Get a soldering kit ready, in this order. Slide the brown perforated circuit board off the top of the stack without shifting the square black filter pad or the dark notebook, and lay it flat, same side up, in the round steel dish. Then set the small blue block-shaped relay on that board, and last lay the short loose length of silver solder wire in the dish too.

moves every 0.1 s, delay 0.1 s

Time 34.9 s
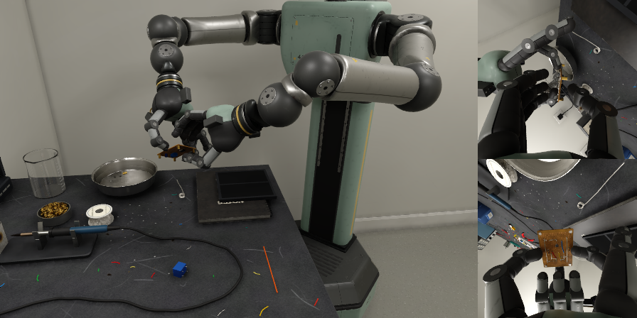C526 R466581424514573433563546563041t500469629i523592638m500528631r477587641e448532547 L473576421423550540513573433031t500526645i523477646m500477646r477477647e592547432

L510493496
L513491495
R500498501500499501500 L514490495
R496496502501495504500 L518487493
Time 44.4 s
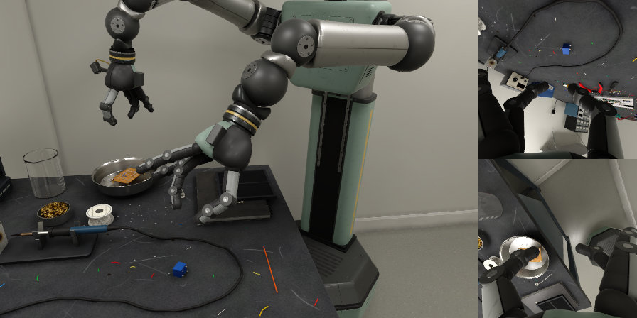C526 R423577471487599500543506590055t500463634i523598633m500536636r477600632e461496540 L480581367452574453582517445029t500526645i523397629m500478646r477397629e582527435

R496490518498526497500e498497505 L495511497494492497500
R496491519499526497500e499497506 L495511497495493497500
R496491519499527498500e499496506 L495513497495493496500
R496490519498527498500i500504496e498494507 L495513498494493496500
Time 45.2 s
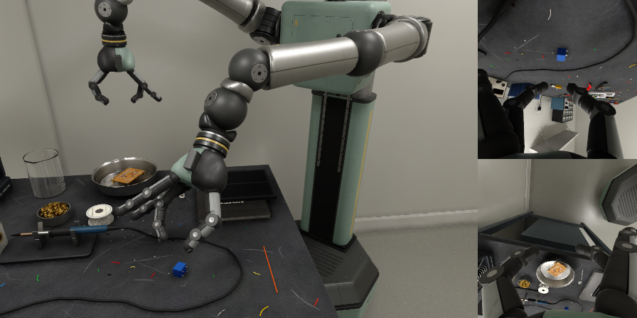C526 R418569486495600502595504531055t500463634i523598633m500536636r477600632e458489551 L476592363469571436591503459030t500525645i523397629m500477646r477399631e564532446

R497490517499525498500e498496509 L503511500
R497491517499524498500e498497509 L503511501
R497493515499521498500e498500508 L503509502
R498494511499516498500e499501504 L502504502
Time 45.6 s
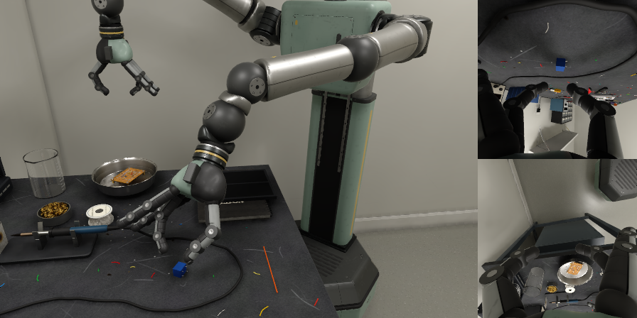C526 R417566493499600500600501495055t500463634i523597634m500536636r477600632e456488557 L476597363469571436591503459030t500525645i523397629m500477646r477399631e563535447

R500496507499509499500i500504496
R501498503500503500500
hold
hold
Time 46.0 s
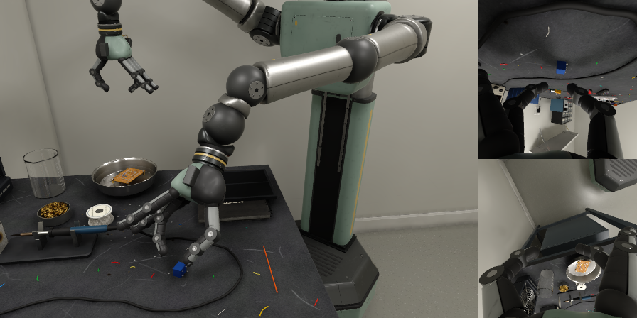C526 R416565495500600500599500487055t500463634i523597634m500536636r477600632e456487559 L476597363469570436591503459030t500525645i523397629m500477646r477399631e563535447

Ri500504497
hold
R502499500 L504498501
R503498499i500504496 L505498500
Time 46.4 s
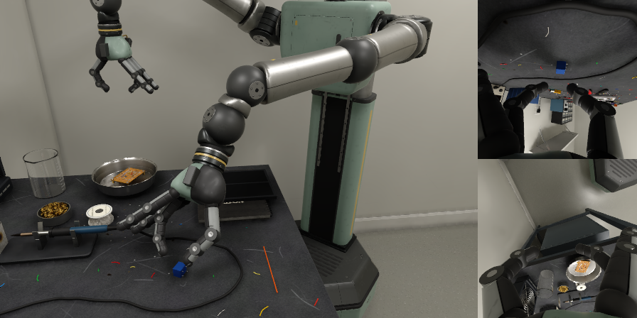C526 R416565495500600500599500487055t500463634i523599632m500536636r477600632e456487558 L476597363469570436591503459030t500525645i523397629m500477646r477399631e563535447

hold
Ri500504497 L504499501
hold
hold
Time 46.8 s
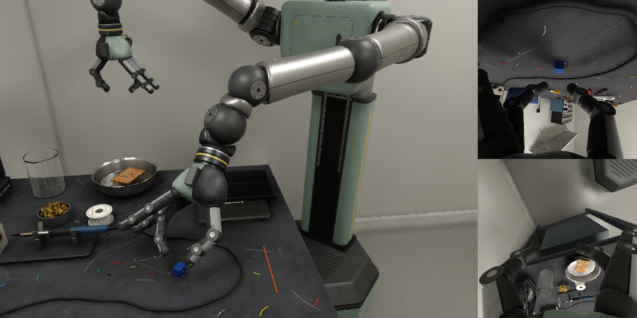C526 R416565494500600500599500487055t500463634i523601630m500536636r477600632e456487558 L476597362469570436591503459030t500525645i523397629m500477646r477399631e564535447

Ri500501499 L502503502501497500500
L501506502502494500500e465507534
L502511505503495499500e472509531
L505514506e491509511
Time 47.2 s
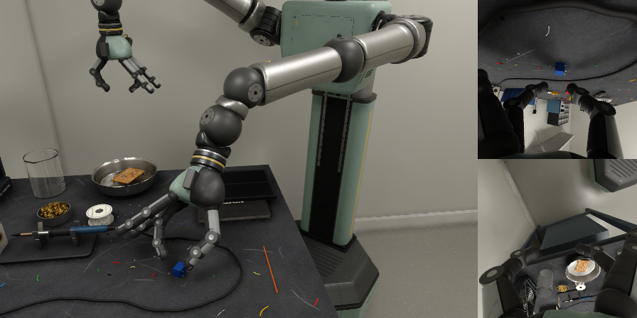C526 R416565494500600500599500487055t500463634i523602629m500536636r477600632e456487558 L475600363473572437593504465030t500525645i523397629m500477646r477399631e555537456

L508512502e503509498
L506507500500499500500e505508496
L505505502e504507497
Le503504497
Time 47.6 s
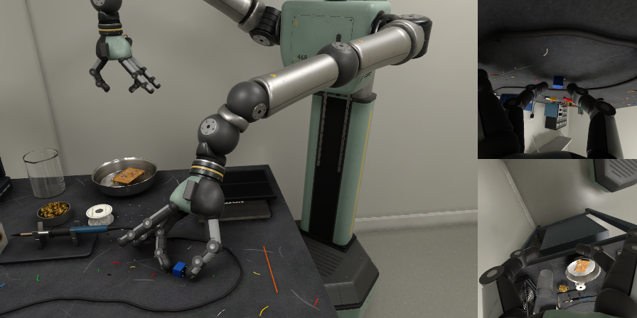C526 R416565494500600500599500487055t500463634i523602629m500536636r477600632e456487558 L477605363475573437594503466030t500525645i523397629m500477646r477399631e556540454

hold
L503499502
hold
R502499500
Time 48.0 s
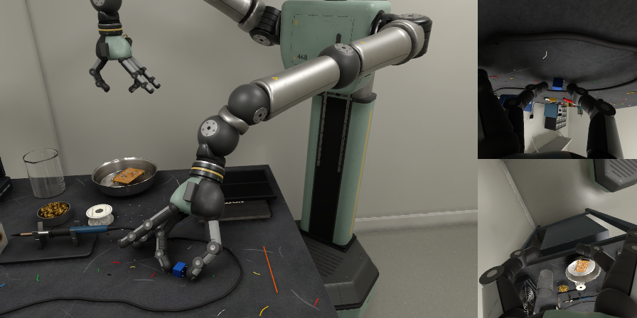C526 R416565495500600500599500487055t500463634i523602629m500536636r477600632e456487558 L477605363475573437594503466030t500525645i523397629m500477646r477399631e556540454

hold
hold
L504499504t500497500m500502500r500498498
L504499506t500495500m500505500
Lt500495500
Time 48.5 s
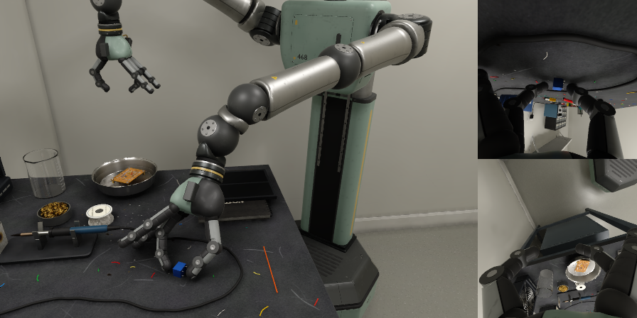C526 R416565494500600500599500487055t500463634i523602629m500536636r477600632e456487558 L477605364475573437594503466026t500523645i523397629m500479646r477400631e558541453

Lt500495500m500505500
Lt500495500m500505500
L503497503t500495500m500505500
L503492503t500495500m500505500e507503493
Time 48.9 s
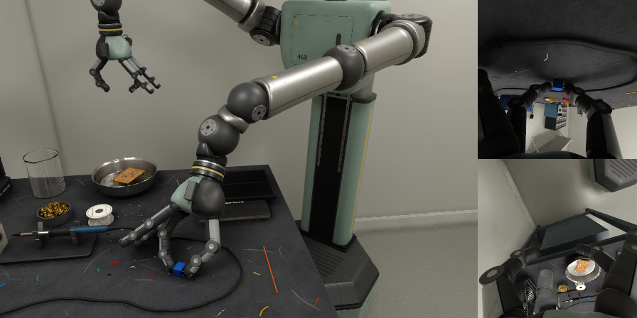C526 R416565494500600500599500487055t500463634i523602629m500536636r477600632e456487558 L477605364475573437594503466016t500518645i523397629m500485647r477400631e558541452

L504484502t500497500m500502500e509499491
L504476503t500496498i500501501m500506497r500498498e503491494
L500468508t500493497i500505504m500512495r500501501e500486497
L493470521500502500500t500490495i500506505m500517492r500505504e501489497
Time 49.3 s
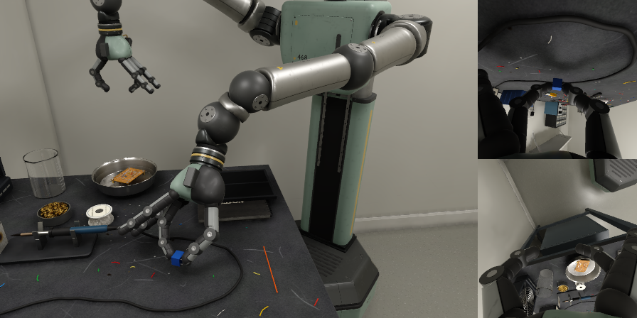C526 R416565494500600500599500487055t500463634i523602629m500536636r477600632e456487558 L476596365475573437594503466013t500516645i523399630m500486646r477400632e563538448

L486474534500504500500i500506505m500515494r500507505e500491500
L481483543500505500500t500490496i500506505m500515494r500507506e496496503
L479489547500504500500i500506505r500507505e491500507
L478494548500504500500t500492497i500507505m500513495r500507504e488501512
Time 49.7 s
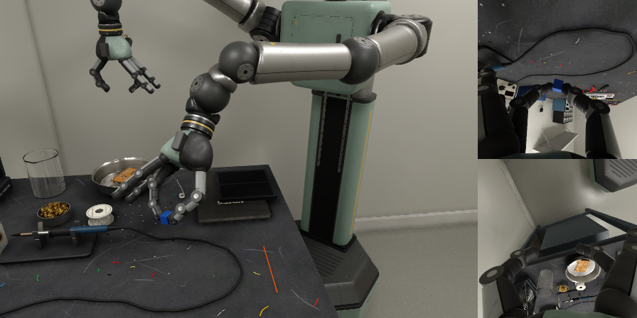C526 R416565494500600500599500487055t500463634i523602629m500536636r477600632e456487558 L468587382471573438592503460011t500515644i523406636m500487646r477408638e563536447

L478498548500505500500t500496499i500507505m500508497r500506504e486500512
L478499547500504500500t500497499i500503502m500507498e484502515
L478498548500504500500r500503502e482502518
L478499548501505500500i500499499r500501500
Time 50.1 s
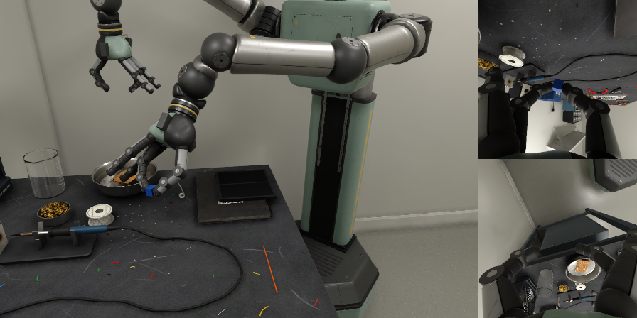C526 R416565494500600500599500487055t500463634i523602629m500536636r477600632e456487558 L456587403467573440589503454012t500516644i523411640m500486646r477414642e557537453

L478498547501505500500r500499499
L478497547500504500500r500499499
L479498547500504500500i500501501r500501500
L478498548500505500500
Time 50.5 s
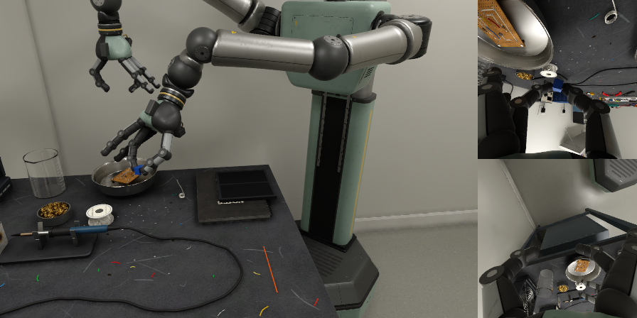C526 R416565494500600500599500487055t500463634i523602629m500536636r477600632e456487558 L445586424462573443585503448012t500516645i523410639m500486646r477414641e549537462

L479498544500504500500
L482501539500504500500i500497498
L488505529500503500500
L494511517
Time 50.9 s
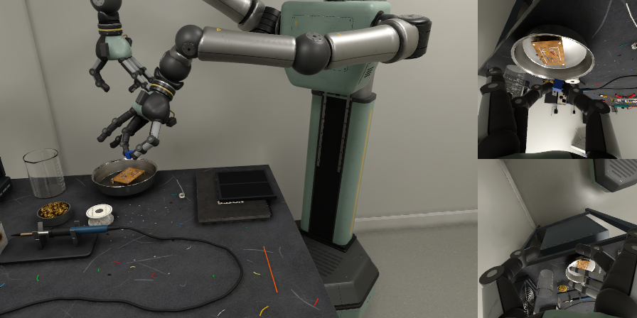C526 R416565495500600500599500487055t500463634i523602629m500536636r477600632e456487558 L437587440460573445582503443012t500516645i523409639m500486646r477416642e543537473

L499513507500501501500
L501508502
L502503501
L502500501
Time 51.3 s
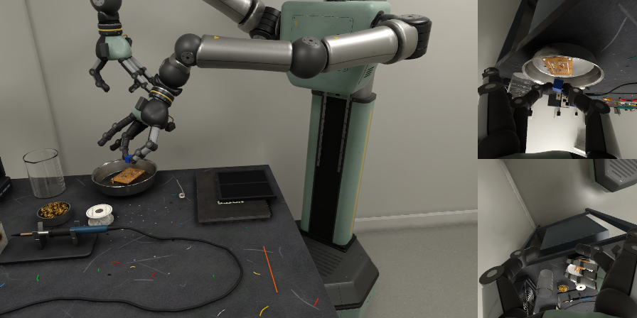C526 R416565494500600500599500487055t500463634i523602629m500536636r477600632e456487558 L436592442459573445582503443012t500516645i523408638m500486646r477416642e543539473

hold
hold
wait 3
L502498500
L502499499
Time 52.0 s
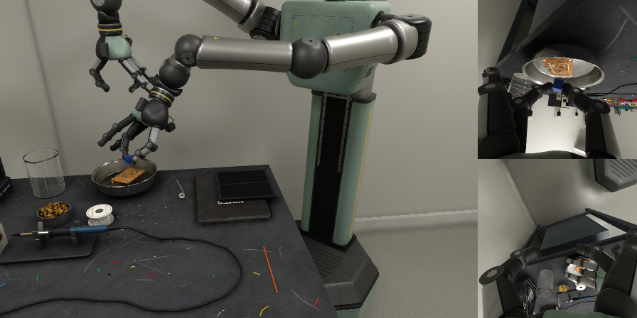C526 R416565494500600500599500487055t500463634i523602629m500536636r477600632e456487558 L436592442459573445582503443012t500516645i523408638m500486646r477416642e543539473

hold
L502499500
hold
hold
L503505501
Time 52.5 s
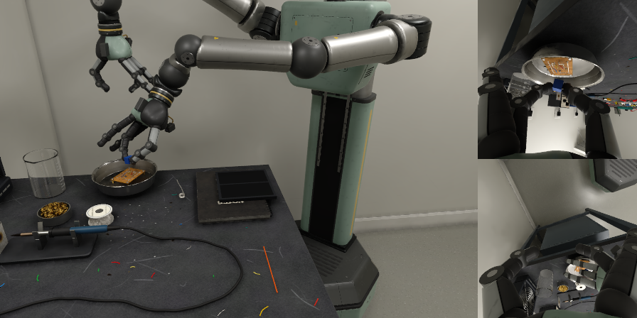C526 R416565494500600500599500487055t500463634i523602629m500536636r477600632e456487558 L435592442459573445582503443012t500516645i523408638m500486646r477416642e542539473

L503512501
L503512501
L502508501
L502507501
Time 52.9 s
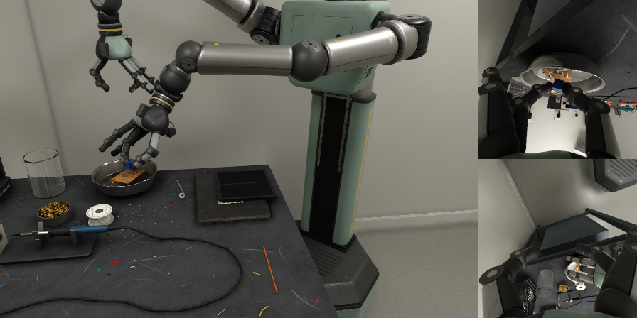C526 R416565494500600500599500487055t500463634i523602629m500536636r477600632e456487558 L436596442459573445582503442012t500516645i523408638m500486646r477416642e543542473

L502506501
L502503500
hold
hold
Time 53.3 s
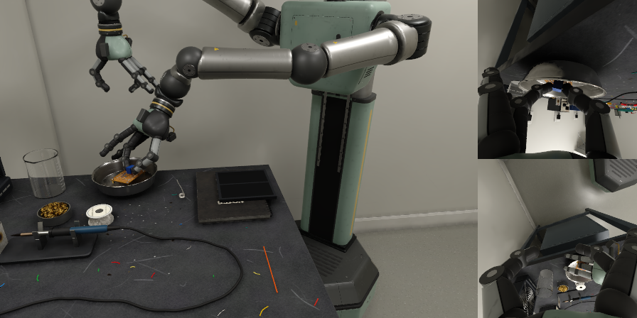C526 R416565494500600500599500487055t500463634i523602629m500536636r477600632e456487558 L436599442459573445582503443012t500516645i523408638m500486646r477416642e543543473

hold
Lt500498500m500504499
Lt500499500m500501500
Lt500501500m500499500
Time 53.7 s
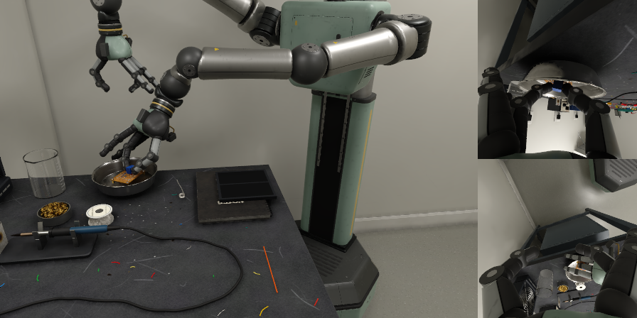C526 R416565494500600500599500487055t500463634i523602629m500536636r477600632e456487558 L436599442459573445582503442012t500516645i523408638m500486646r477416642e543543473

hold
Lt500501500m500499500
Lt500502500m500499500
Lt500506500m500495500r500499499
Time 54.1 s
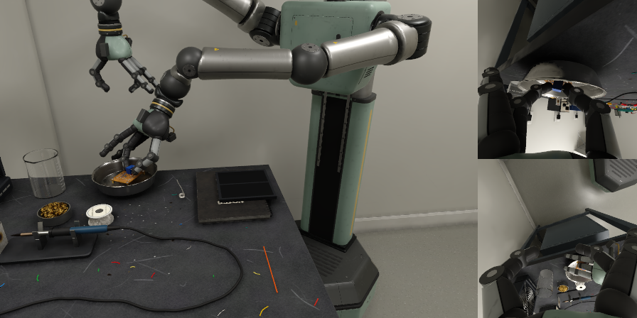C526 R416565494500600500599500487055t500463634i523602629m500536636r477600632e456487558 L436599442459573445582503443015t500517645i523408638m500485647r477416642e543543473

Li500495496m500495500r500491494
Lt500504500r500488493
Li500492493r500489493
Li500493494m500499500r500491494
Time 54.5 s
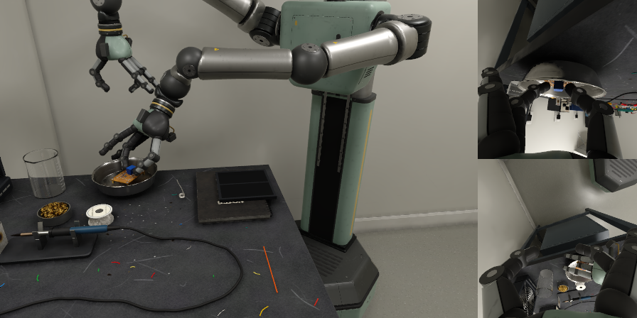C526 R416565494500600500599500487055t500463634i523602629m500536636r477600632e456487558 L436599442459573445582503442025t500522645i523406636m500480647r477406636e543543473

Li500493494m500499500r500493494
hold
L502498501i500494494
L502495501i500496496
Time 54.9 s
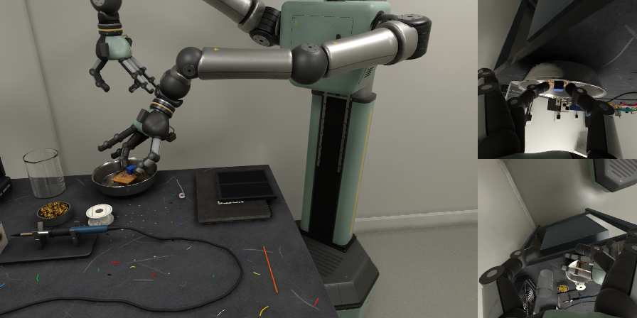C526 R416565494500600500599500487055t500463634i523602629m500536636r477600632e456487558 L436599442459573445582503442026t500523645i523401632m500479647r477401632e543543473

L503490500r500498498
L503482500i500496496
L504474499i500496496
L513473495r500498498
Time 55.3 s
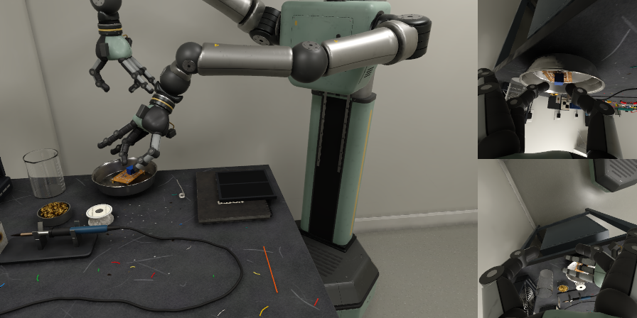C526 R416565494500600500599500487055t500463634i523602629m500536636r477600632e456487558 L436593442459573445582503442026t500523645i523401633m500479647r477403634e543539473

L527479486e516496474
L538484478e524500465
L543487475i500496496r500496497
L546489474
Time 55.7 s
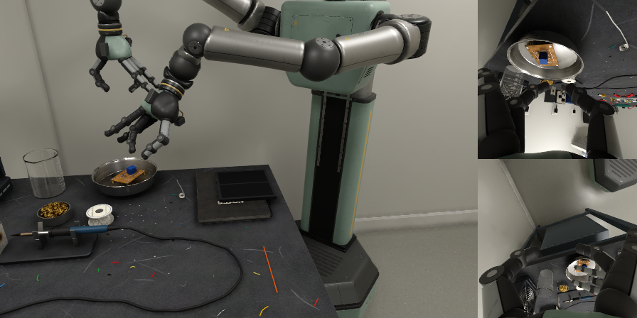C526 R416565494500600500599500487055t500463634i523602629m500536636r477600632e456487558 L448584435458573445582503442026t500523645i523401633m500479647r477405635e553540458

L545490475
L545489474i500496496r500496496e532499470
L545490475r500496496e535484470
L545490475e539475470
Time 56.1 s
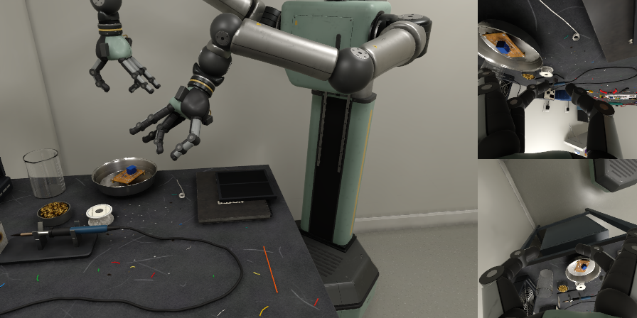C526 R416565494500600500599500487055t500463634i523602629m500536636r477600632e456487558 L466580424458573445581504442026t500523645i523402633m500479647r477401632e568539443

L546489474e542472472
Re502501496 L546489474i500496496e543472476
L544490475e544471481
L544488475e546469484
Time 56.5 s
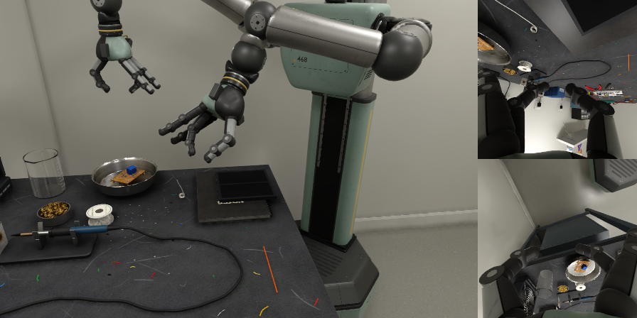C526 R416565494500600500599500487055t500463634i523602629m500536636r477600632e456487558 L486576413458573445582503442026t500523645i523402633m500479647r477401633e588526432

L545491476i500494494e544470489
L544489475e545470493
L543489476e545481495
L544489475i500496496e544492496
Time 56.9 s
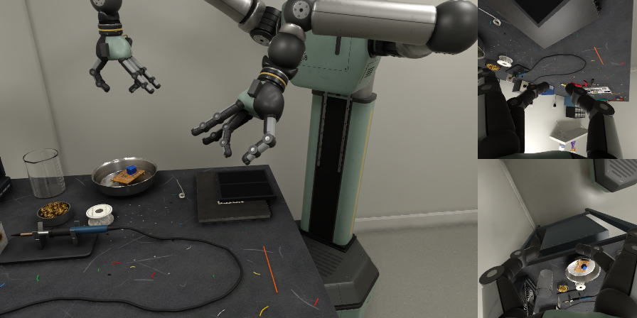C526 R416565494500600500599500487055t500463634i523602629m500536636r477600632e456487558 L505571402459573445582503443026t500523645i523401632m500479647r477401633e610514429

L544490475e543498498
L542490476e541501500
L540490477e537505501
L533490481e530505502
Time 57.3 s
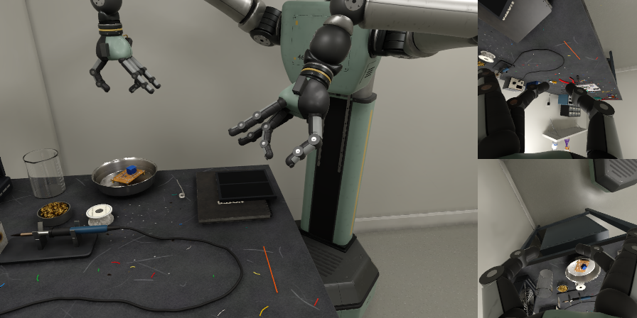C526 R416565494500600500599500487055t500463634i523602629m500536636r477600632e456487558 L524567391458573446582504442026t500523645i523401633m500479647r477401633e629514429

L525494487i500496496
L514496493
L506498498
Li500496496
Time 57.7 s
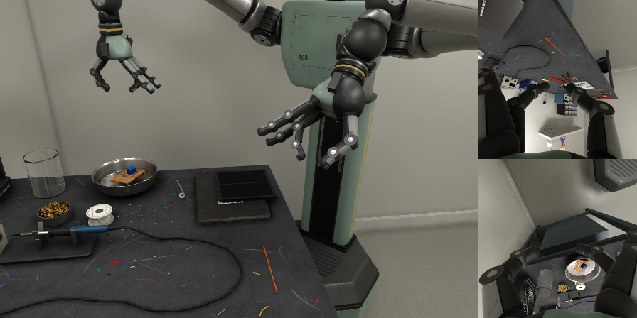C526 R417565494500600500599500487055t500463634i523602629m500536636r477600632e456487558 L533565386458573446582504442026t500523645i523402633m500479647r477401633e636515430

hold
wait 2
L500499501i500496496
L499499501
hold
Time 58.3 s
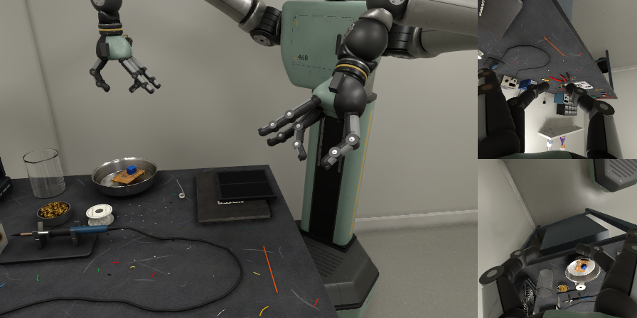C526 R416565494500600500599500487055t500463634i523602629m500536636r477600632e456487558 L533565386459573446582504443026t500523645i523402633m500479647r477401633e636515430

Li500493494
L500499502
Li500496496
R502500500500501500500t500502498m500499498r500503497
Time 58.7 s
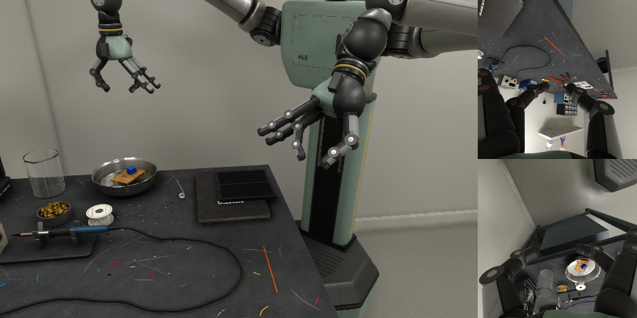C526 R416565494500600500599500487055t500463634i523602629m500536636r477600632e456487558 L533565386459573446582504443026t500523645i523398629m500479647r477401633e636515429

R506502494500505499500t500505495m500495495
R511505487500510498500t500508495m500492495 Li500496497
R518509477501516497500t500510496m500490496r500503497e508506473 Li500496496
R523513469502522495500m500490498e513509464
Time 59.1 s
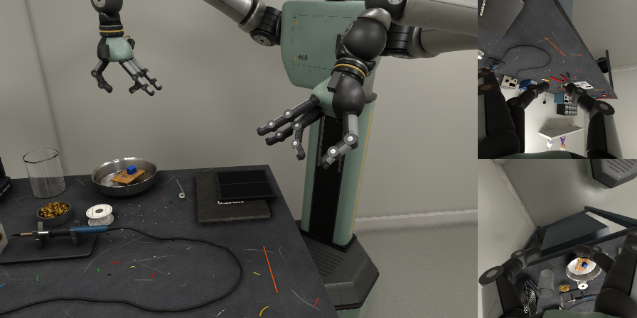C526 R420567490502600500597498476044t500468630i523602629m500530632r477599632e458489552 L532565386459573446582504443026t500523645i523399631m500479647r477401633e636515429

R526514466502524495500t500506499m500494499e514512463 Li500499499
R527514465501524495500t500505501m500495500e513515465
R527514464501525495500t500503501m500499500e515517465
R527514465501526495500t500503499i500497503m500497498r500502498e515520465
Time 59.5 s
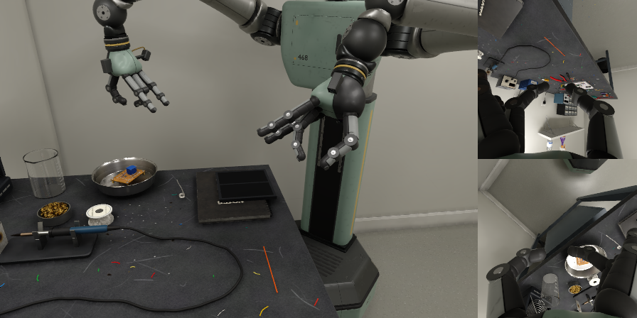C526 R431573474510599501582492443029t500475629i523602629m500522630r477599633e464494537 L533565386459573446582504443026t500523645i523397629m500479647r477401633e636515429

R527514466501526495500t500501500i500500499m500498500r500504497e515520468
R526514466501525494500t500499500m500499500e517521469
R526514465501525494500t500500499i500499500m500497500r500503497e518522471
R527514465501526495500t500501500i500502498m500500501r500502498e519524472
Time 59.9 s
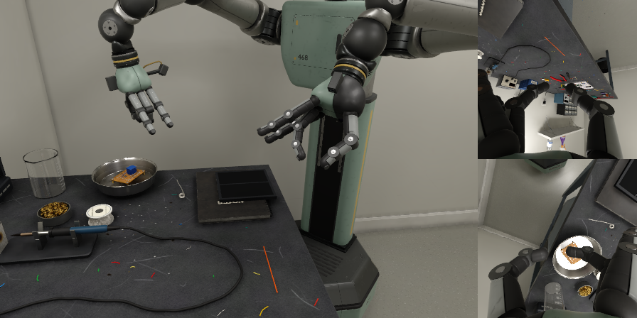C526 R443579458518598498553489416026t500476629i523599632m500520630r477601631e471502524 L533565386459573446582504443026t500523645i523397629m500479647r477401633e636515429

R526514466501525495500m500499500r500501499e519525474
R526514467501525495500t500503500i500503498m500496499r500497502e522527474
R526514467501525495500t500501500i500504496m500501500r500501499e525530474
R527514466501525495500e525529477
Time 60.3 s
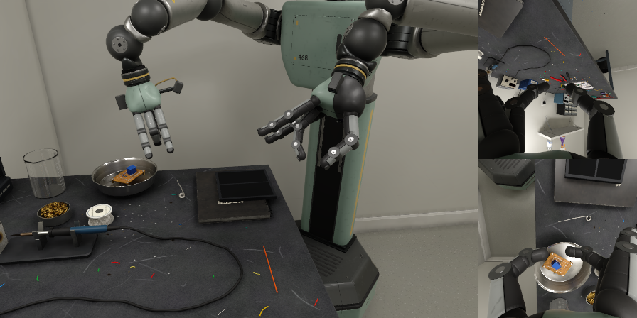C526 R454586442524597493516488402022t500478629i523599632m500518630r477600631e480513513 L533565386459573446582504443026t500523645i523397629m500479647r477401633e636515429

R527514466501526495500i500503497e522526481
R524513470501524495500e518522487
R519515477501519496500e511517492
R512517486500513498500e505514496
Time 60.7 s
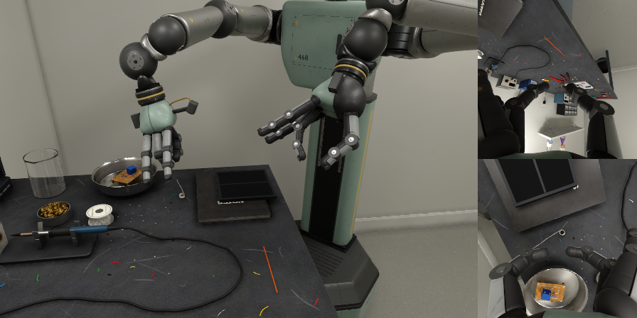C526 R466592426527595486479491403024t500478629i523602629m500520630r477603629e488522507 L533565386459573446582504443026t500523645i523397629m500479647r477401633e636515429

R506517493499507499500e502514497
R503515498
R501509501
R501503502
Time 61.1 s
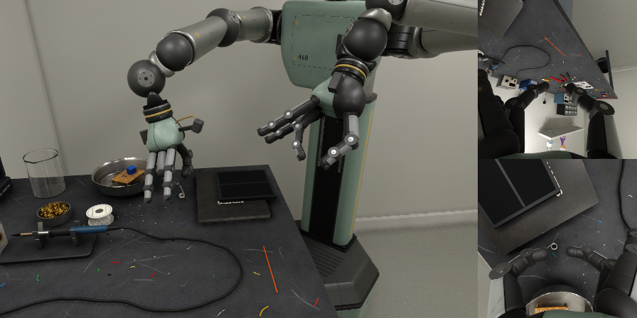C526 R468600423527595483471492405024t500478629i523602629m500520630r477603629e489526506 L533565386459573446582504442026t500523645i523397629m500479647r477401633e636515429

hold
hold
hold
hold
R500499504
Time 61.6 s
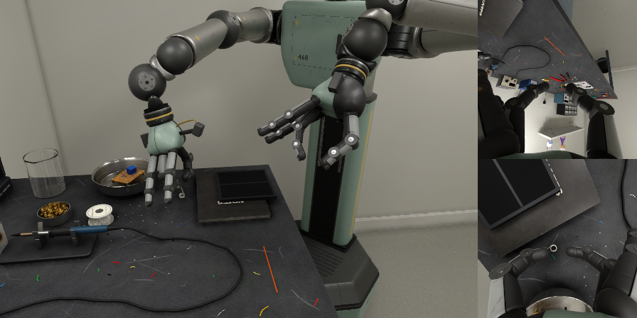C526 R468600422527595483471491405024t500478629i523602629m500520630r477603629e489526506 L533565386459573446582504442026t500523645i523397629m500479647r477401633e636515429

R500499505
R500499505
R500499505
hold
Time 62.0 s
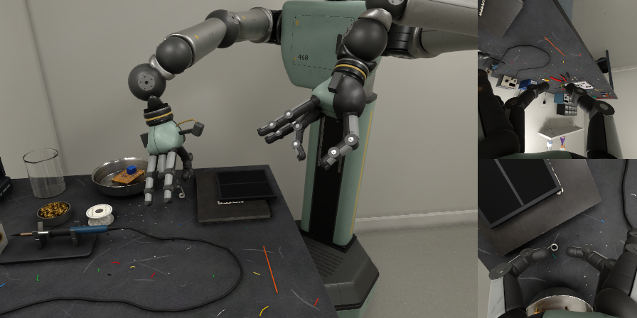C526 R468600423527595483471491405024t500478629i523602629m500520630r477603629e488525507 L533565386459573446582504442026t500523645i523397629m500479647r477401633e636515429

hold
hold
R500506504500501500500
R499512505
R499514505
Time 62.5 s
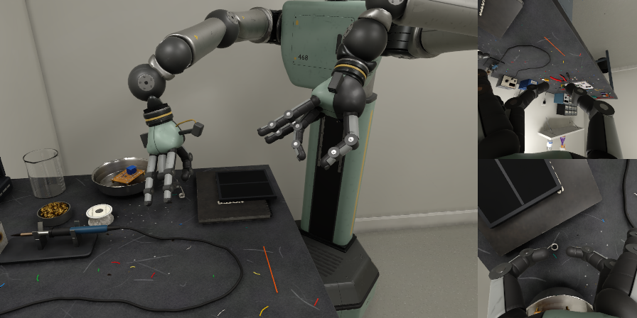C526 R468602424527595483470492405024t500478629i523602629m500520630r477603629e488527507 L533565386458573446582504442026t500523645i523397629m500479647r477401633e636515429

R500512504
R501510504
R501508503
R501505503
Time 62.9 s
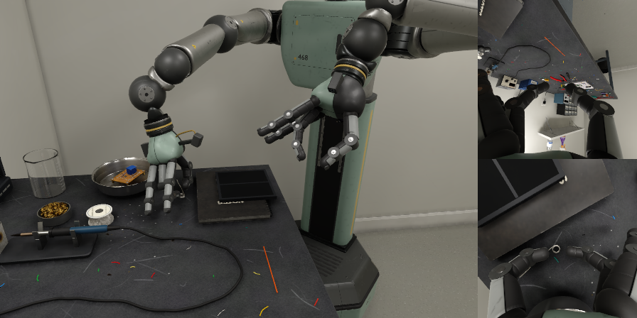C526 R467607424527595483470492405024t500478629i523602629m500520630r477603629e488530507 L533565386459573446582504442026t500523645i523397629m500479647r477401633e636515429

hold
Rt500500501
hold
hold
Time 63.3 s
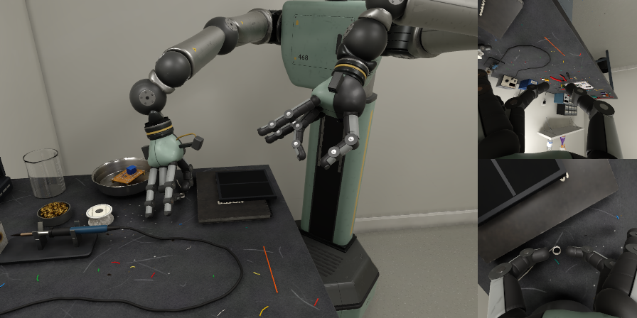C526 R467608424527595483470492405023t500479628i523602629m500520630r477603629e488530507 L533565386459573446582504442026t500523645i523397629m500479647r477401633e636515429

Rt500503501m500497500
R501500502t500504501m500495500
hold
Rt500503501m500495500
Rt500502501m500495500
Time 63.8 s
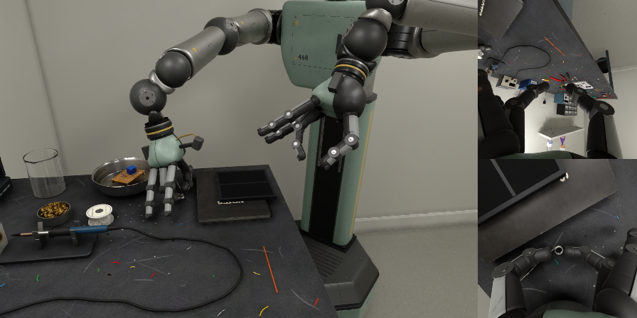C526 R467608424527595483470492405015t500483628i523602629m500516630r477603629e488530507 L533565386459573446582504442026t500523645i523397629m500479647r477401633e636515429

Rt500502501m500501500
Rt500502501m500502500
Rt500503500
Rt500503500 L500499501
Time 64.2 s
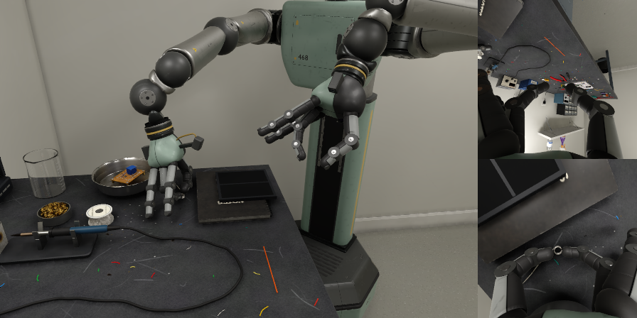C526 R467608424527595483470492405012t500486628i523602629m500515630r477603629e488530507 L533565386459573446582504442026t500523645i523397629m500479647r477401633e636515429

R501499503t500503500
R501496503t500503501
R501492503t500503501
R501488503t500503500
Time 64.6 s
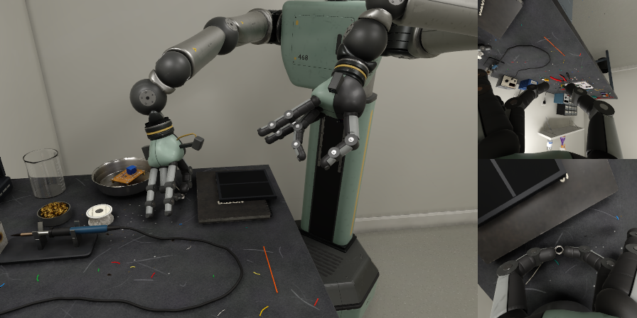C526 R467608424527595483470492405010t500489629i523602629m500516631r477603629e488529507 L533565386459573446582504442026t500523645i523397629m500479647r477401633e636515429

R501486503t500503500
R501483503t500503500
R500480503t500503500
R500481503t500499499m500498499r500499501
